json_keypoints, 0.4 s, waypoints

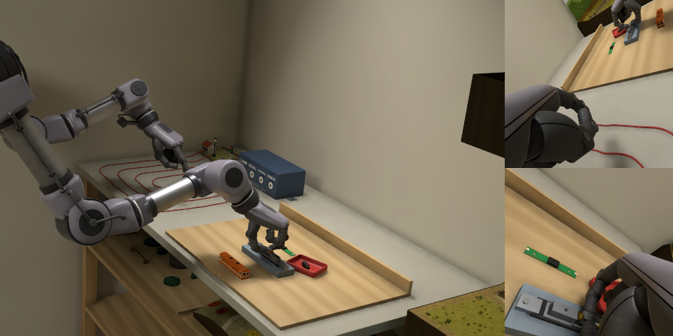R 597 -445 34, 3 -9 -100, 92 -39 6, 0, tips 15 35 108, 22 55 109, 5 45 62, -12 43 56, -28 40 51. L 622 12 81, 4 -11 -99, -52 85 -12, 0, tips 33 -78 95, 26 -110 121, 5 -40 64, -11 -37 59, -27 -36 54. Base. Camera -501 -1605 769, 63 71 -32, 77 -64 9
{"right": {"points": [592.6, -434.9, 153.3, 587.5, -441.2, 33.2, 605.8, -449.1, 34.5], "thumb": [15.2, 35.2, 107.7], "index": [21.6, 55.2, 108.9], "middle": [5.0, 45.1, 62.2], "ring": [-11.8, 43.1, 56.1], "little": [-27.7, 39.7, 50.6]}, "left": {"points": [617.7, 25.6, 199.7, 617.3, 20.6, 79.4, 627.6, 3.6, 81.7], "thumb": [32.9, -78.3, 94.8], "index": [26.5, -110.4, 121.5], "middle": [5.0, -39.9, 64.3], "ring": [-11.2, -37.3, 58.5], "little": [-26.8, -35.8, 54.3]}, "base": [0.0, 0.0, 0.000]}

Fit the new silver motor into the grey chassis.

{"right": {"points": [591.6, -442.0, 149.7, 587.5, -441.2, 29.3, 605.8, -449.1, 30.3], "thumb": [16.3, 40.4, 105.4], "index": [21.6, 49.3, 105.6], "ring": [-11.7, 43.2, 56.2], "little": [-27.5, 39.8, 50.5]}, "left": {"points": [617.7, 25.5, 199.5, 617.2, 20.5, 79.2, 627.6, 3.5, 81.5], "thumb": [32.6, -78.2, 94.6], "index": [26.3, -109.5, 121.1], "middle": [5.0, -39.6, 64.9], "ring": [-11.3, -37.1, 59.3], "little": [-26.7, -35.9, 54.2]}, "base": [-0.1, -0.3, 0.000]}
